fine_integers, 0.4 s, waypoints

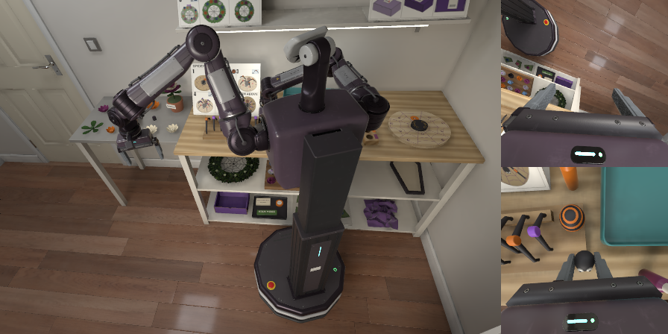R 535 18 83, 28 -8 -96, -29 -96 0, 36. L 192 590 318, 0 0 -100, 0 100 0, 110. Base. Camera -606 296 1031, 67 -8 -74, -20 -98 -7
53474,1756,8310,30345,-4550,4545,3567,19227,58976,31803,-7,-31390,55,11000,0,0,0

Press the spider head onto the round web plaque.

49056,-12606,9453,30320,-4571,4486,8,19194,58854,31883,-4,-31388,52,11000,-8,-3,2
